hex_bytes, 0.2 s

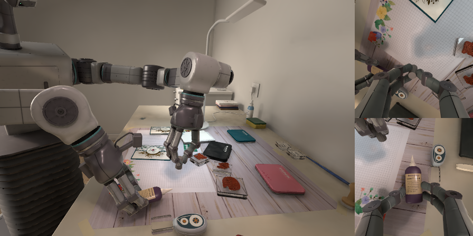R -83 287 307, 46 88 11, 31 -5 -95, 29, tips 0 -24 145, 12 22 146, -12 23 146. L 14 249 406, -15 98 -11, 82 19 54, 5, tips 0 12 145, 12 -11 146, -12 -10 147. Camera 328, 1 31 95, 100 -2 0

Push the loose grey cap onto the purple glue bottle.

7D37F47D786F9AA792E2780080C8008007F48008007F48007F179B7319747FF7BBFFF800800800800800800800800800
